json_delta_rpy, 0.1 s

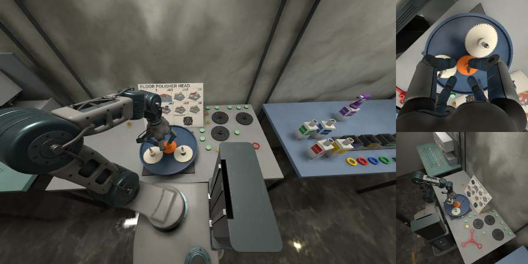R 118 -287 178, 0 0 -100, 23 -97 0, 44, tips 0 -31 158, 31 0 157, 0 31 157, -31 0 158. Base. Head -90 52. Camera -60 88 744, 0 -62 -79, -100 0 0

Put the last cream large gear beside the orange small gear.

{"arm": {"position": {"x": 23.4, "y": 0.4, "z": -1.3}, "grip": 0.28}}
